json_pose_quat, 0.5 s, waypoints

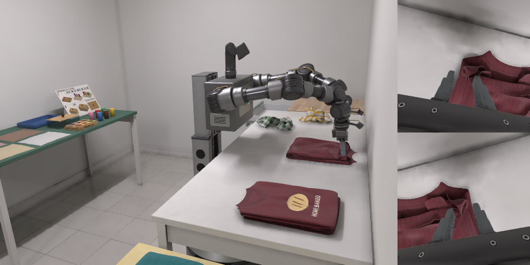R 679 -124 907, 14 0 -99, -1 -100 0, 36. L 680 114 908, 14 0 -99, 0 -100 0, 36. Base. Camera 707 -1820 1495, -42 86 -28, 91 42 -5
{"right": {"position": [0.679, -0.124, 0.907], "rotation": [0.000, 0.998, -0.004, 0.070], "gripper": 0.036}, "left": {"position": [0.680, 0.114, 0.908], "rotation": [0.001, 0.998, 0.000, 0.069], "gripper": 0.036}, "base": [0.000, 0.000, 0.000]}

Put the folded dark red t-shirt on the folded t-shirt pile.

{"right": {"position": [0.625, -0.143, 1.002], "rotation": [-0.014, 0.982, -0.080, 0.169]}, "left": {"position": [0.625, 0.132, 1.002], "rotation": [0.013, 0.982, 0.076, 0.172]}}
